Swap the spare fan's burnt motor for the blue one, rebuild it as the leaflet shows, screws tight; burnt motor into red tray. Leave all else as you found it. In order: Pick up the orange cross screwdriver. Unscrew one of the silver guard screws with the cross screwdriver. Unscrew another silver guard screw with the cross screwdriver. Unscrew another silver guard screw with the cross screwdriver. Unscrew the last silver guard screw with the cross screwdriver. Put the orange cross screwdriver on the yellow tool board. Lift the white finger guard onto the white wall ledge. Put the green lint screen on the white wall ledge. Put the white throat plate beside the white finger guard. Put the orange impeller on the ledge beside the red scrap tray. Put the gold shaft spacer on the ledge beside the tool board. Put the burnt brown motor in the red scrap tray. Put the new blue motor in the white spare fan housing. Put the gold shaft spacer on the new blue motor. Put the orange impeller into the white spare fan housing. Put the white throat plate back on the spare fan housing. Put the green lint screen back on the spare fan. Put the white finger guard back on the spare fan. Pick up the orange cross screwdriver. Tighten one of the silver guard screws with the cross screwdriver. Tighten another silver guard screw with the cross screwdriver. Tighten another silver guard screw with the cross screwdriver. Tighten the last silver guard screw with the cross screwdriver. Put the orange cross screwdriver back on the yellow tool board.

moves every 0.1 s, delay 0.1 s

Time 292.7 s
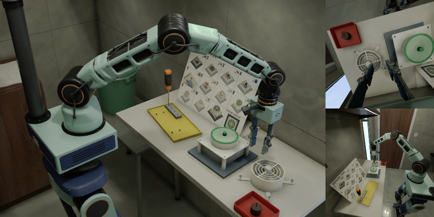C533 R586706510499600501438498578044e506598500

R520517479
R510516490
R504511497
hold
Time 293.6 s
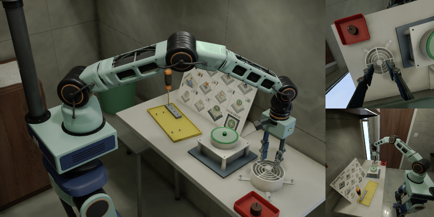C533 R594714502500600501438499578044e512610497

hold
R500511500
R499520500
R499520500
R500514500
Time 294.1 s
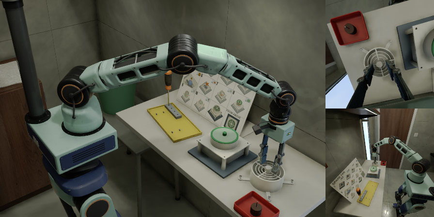C533 R593719502500600501438499579044e513612497

R500507500
hold
hold
R500500500500501500460
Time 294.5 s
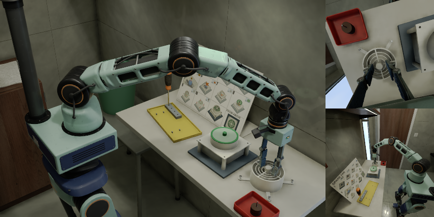C533 R593722502500600501438499579044e514614497

R500500500500501500460
R500500500500500500460
R500500500500499500466
hold
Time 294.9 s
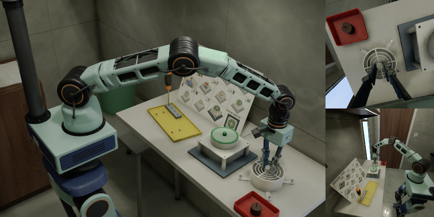C533 R594722502500600501439499579024e514614497

hold
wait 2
R500495500
R499487500e498494497
R498476502e494486498
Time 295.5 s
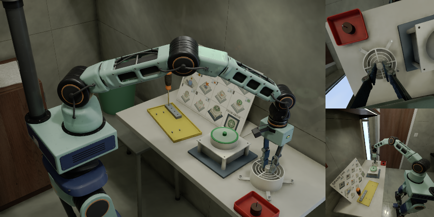C533 R593720502500600501438499579023e514613497

R495468506e491479501
R488461513e486469504
R480458520e481463507
R476459526
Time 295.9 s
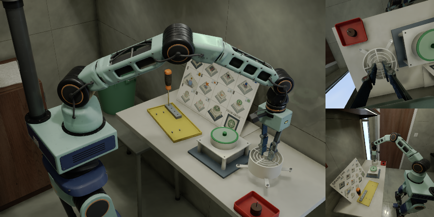C533 R590706506500600501438499579023e509604497

R473464529
R471469532
R469472534
R467476534
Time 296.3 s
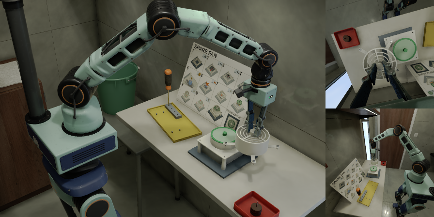C533 R577691519501600501438500578023e499587502

R467480536
R468489535500499501500
R471500532
R479515523
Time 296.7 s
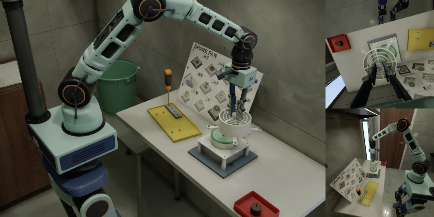C533 R563684534500600500437500578023e488576508

R488525512
R495524505
R499516501
R499507500
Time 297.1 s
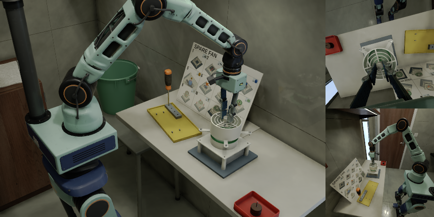C533 R558693539500600501437499578023e488576511

R500502500
hold
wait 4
R500502500
R500505500
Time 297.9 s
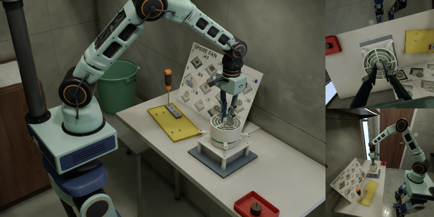C533 R558694539500600501437499578023e489577511

R499508500
R500508500
R500505500
hold
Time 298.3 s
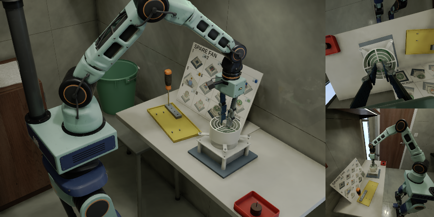C533 R558697539500600501437499578023e490578512

hold
hold
R500504499
R500508499
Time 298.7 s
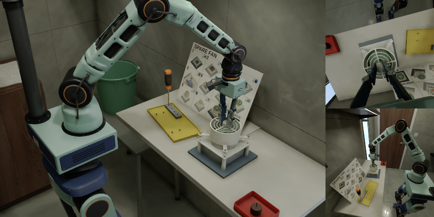C533 R558698539500600501437499578023e490578512

R500509500
R500507500
hold
hold
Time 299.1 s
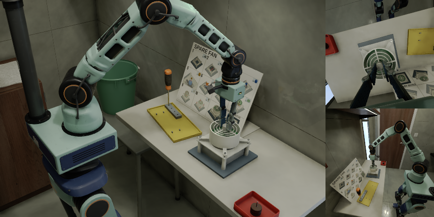C533 R558702539500600501437499578023e492580512

hold
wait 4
R500502501
R500504501500501500500
R500503500
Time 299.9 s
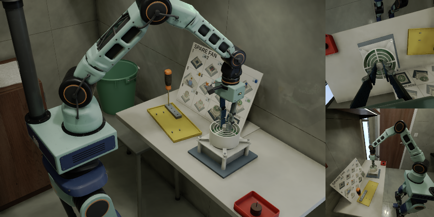C533 R558702539500600501438499578023e492580512

hold
R500498500
R500496500
hold
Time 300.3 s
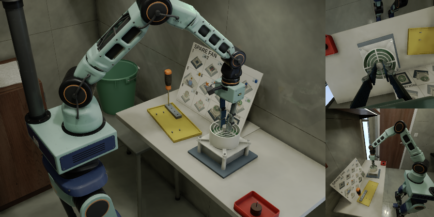C533 R558702539500600501438499578023e492580512

hold
R500502500
R500504500
R500506500e504503497
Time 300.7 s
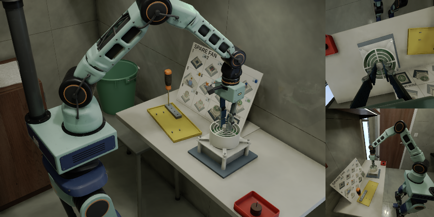C533 R558702539500600501438499578023e492580512

R500506500
hold
hold
hold
R500501500500500500540
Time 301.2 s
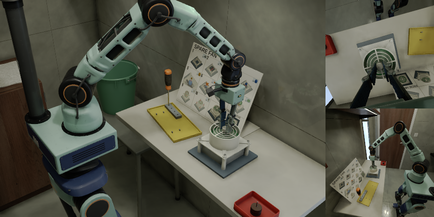C533 R558704539500600501438499578023e493581511

R500501500500500500540
R500501500500500500540
R500500500500500500540
R500500500500500500539
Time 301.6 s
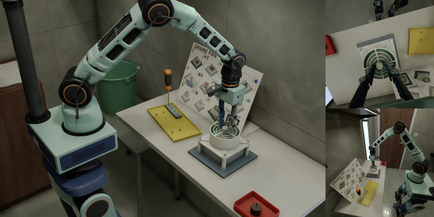C533 R558704539500600501438499578043e494581511

hold
hold
hold
hold
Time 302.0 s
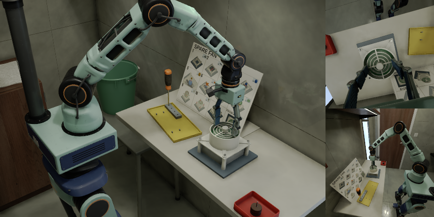C533 R558704539500600501438499578082e494581511

hold
R499486501500500500470
R497473504
R490469515500501500500
R483472528500502500500
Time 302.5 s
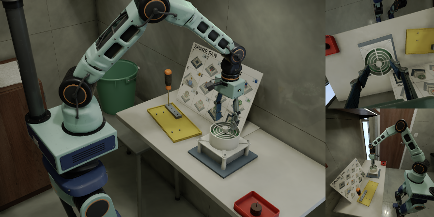C533 R557697540500600501438499579065e491578511

R477478538500502500500
R473485543500502500500
R472489545500503500500
R473490545500503500500
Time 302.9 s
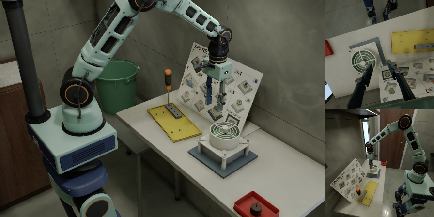C533 R546688557500600501441500581052e482572517

R472490545501503501500
R472490545501503500500
R472490545500503500500
R472490545500503500500
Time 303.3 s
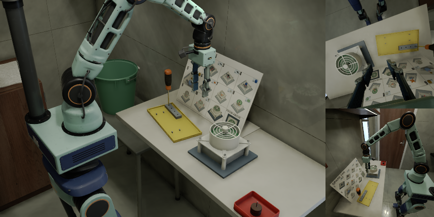C533 R534684577501600501445500583052e476569525

R472489545501503500500
R472490544501503500500e495502514
R472490545501503500500
R472490546501503500500
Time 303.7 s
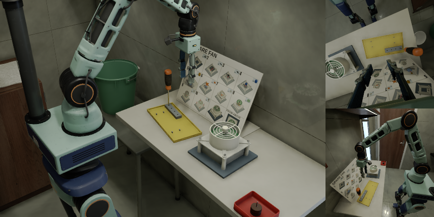C533 R521679597501600501449500586052e472569533

R472490545500503501500
R473492544500503501500
R476498540501502500500
R479503534
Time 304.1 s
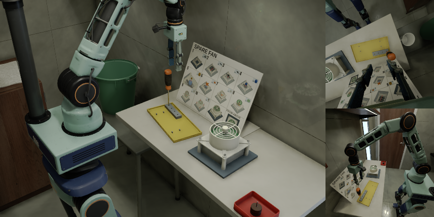C533 R509675617500600501453500588052e470572542

R487508521501501500500
R494511510
hold
R499502500
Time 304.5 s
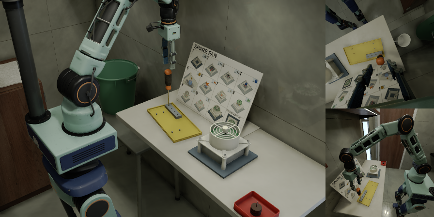C533 R504679624501600501454499589052e470575549

hold
R500500500
hold
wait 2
R499512501500500499500
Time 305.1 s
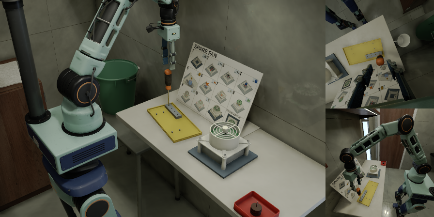C533 R504679624500600502454499589052e470575549

R499525502
R499531502
R500530501
R500524500
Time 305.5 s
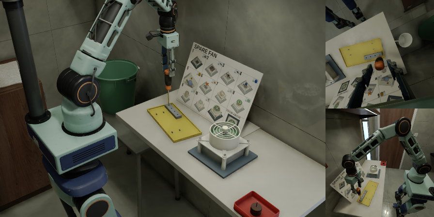C533 R503689625501600501454500589052e472577552

R500516500
R500508500
hold
R500500500
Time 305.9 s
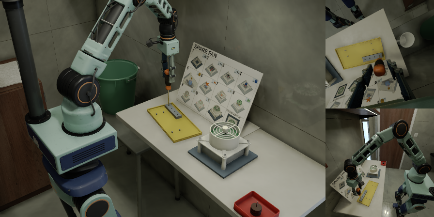C533 R503695625501600501454499589052e473580554

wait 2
R501500500500500500460
R500500500500500500460
R500500500500500500460
R500500500500500500460
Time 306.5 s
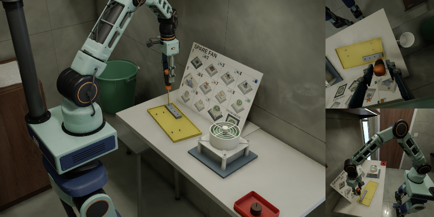C533 R503695625501600501454499589040e473580554

R500500500500500500467
hold
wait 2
R500489500
R500479499500499500500
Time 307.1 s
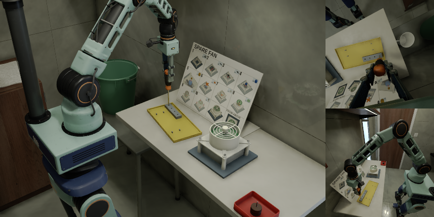C533 R503695625501600501454499589031e473580554

R500471498500496500500
R501470494500490500500
R506470480499478500500
R512473465499466500500
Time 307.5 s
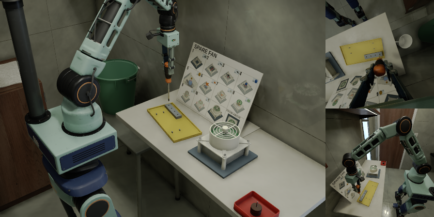C533 R504684624502600502447499585031e471576549

R517478455500458500500e502483459
R518484451499452500500e502485458
R518487451499449500500
R517488452499447499500
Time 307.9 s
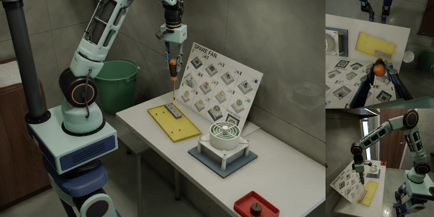C533 R510674606501600503408500539031e471568533

R517488453499446499500
R517488453498444499500
R517488453498444500500
R517488453498445500500e496497472
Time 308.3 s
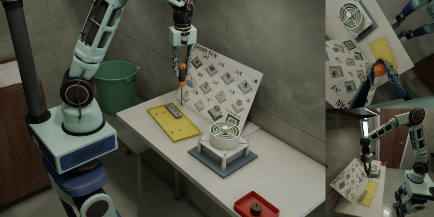C533 R518669585500600504409502459031e468564518

R517488452498445499500e496498472
R518488451498446499500
R518488450498448499500
R518489450499451499500
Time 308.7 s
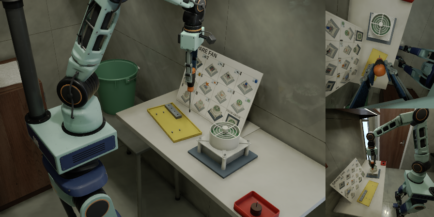C533 R526663564499600502468502405031e466563506

R516494454499459500500
R515500461498467500500
R510507476498478500500e506505484
R504510489499488499500e507505487
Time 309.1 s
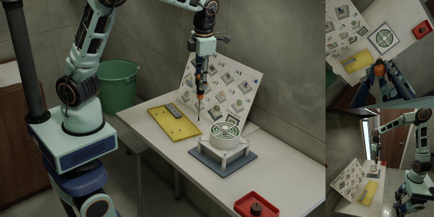C533 R533661544500600501531501405031e464563497

R501507497500495499500
R500502500500498500500
hold
hold
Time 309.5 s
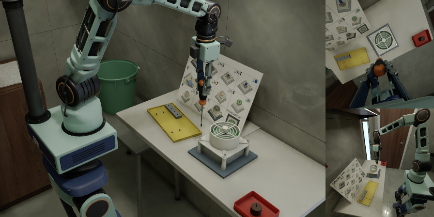C533 R534663541500600501542500409031e466564493

hold
hold
R500500500
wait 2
R500510500500498500500e506504494
R500519500500496500500e514510487
R500523499500495500500e517512484
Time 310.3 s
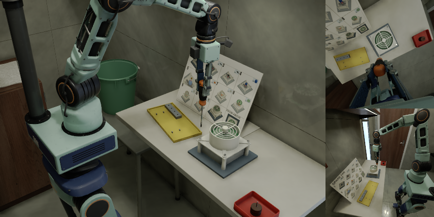C533 R534665541500600500543500410031e467565492

R500521500500495500500e516512485
R500516501500496500500e511509490
R500510500500498500500
R500504500
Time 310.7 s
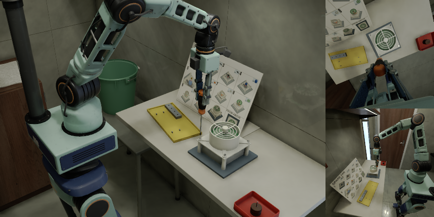C533 R535674541500600500549500413031e474570486

hold
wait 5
R500501500
R500503499
R499504499
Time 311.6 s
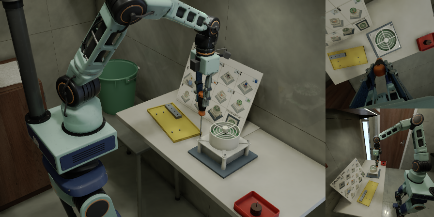C533 R535675541500600500549500413031e475571486

R499503500
R500502500
R500502500
hold
